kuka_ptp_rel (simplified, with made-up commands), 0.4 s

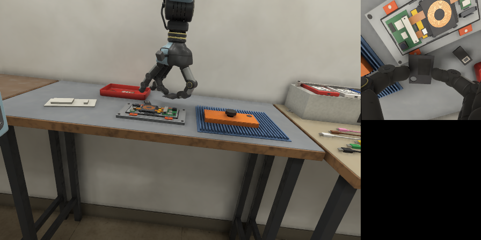R joints 64 44 35 103 145 -45 122, 583 -414 53, 0 -1 -100, 68 73 -1, 36, tips 0 -31 158, 30 113 166, 0 28 160, -30 112 168. Torso joints 474. Camera -128 -285 254, 90 -21 -37, -19 -98 10

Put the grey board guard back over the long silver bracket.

PTP_REL {A1 7.04, A2 -1.85, A3 4.79, A4 7.78, A5 -5.09, A6 2.43, A7 -18.92}
GRIP(20.8)
